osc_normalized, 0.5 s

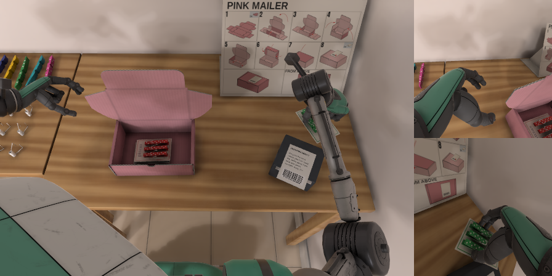R 549 -450 128, 2 0 -100, 37 -93 1, 54, tips 14 10 124, 24 77 125, 6 80 125, -10 41 58, -22 41 53. L 585 233 145, 2 -71 -70, -100 -2 -1, 63, tips 14 -8 125, 24 -85 125, 6 -85 125, -10 -40 66, -21 -40 59. Base. Camera 110 -143 781, 49 0 -87, 0 -100 0

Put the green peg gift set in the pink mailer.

[-0.164, 0.786, 0.018, -0.004, -0.003, 0.524, 0.18, 0.000, 0.000, 0.000, 0.000, 0.000, 0.000, 0.000, 0.000, 0.000, 0.000, 0.007, -0.006, -0.001, 0.003, -0.006, 0.000, 0.000, 0.000, 0.000, 0.000, 0.000, -0.31, 0.000, 0.000, 0.000, 0.000, 0.000, 0.000, 0.000, 0.000, 0.000, 0.000, 0.000, 0.000, 0.000, 0.000, 0.000, 0.000, 0.000, 0.000]
